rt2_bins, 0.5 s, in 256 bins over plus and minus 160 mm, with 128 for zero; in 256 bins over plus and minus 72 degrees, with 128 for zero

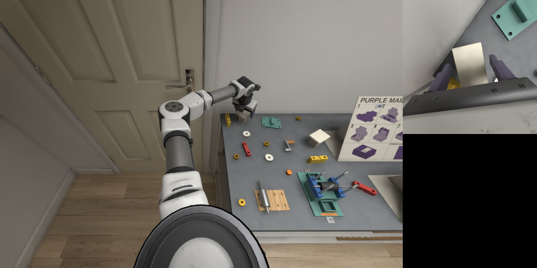R 903 -233 73, 29 -24 -93, -63 -78 0, 80. Base. Head 0 50. Camera 247 0 672, 64 0 -77, 0 -100 0

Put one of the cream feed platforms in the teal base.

0 128 128 128 128 128 128 160 128 128 128 128 128
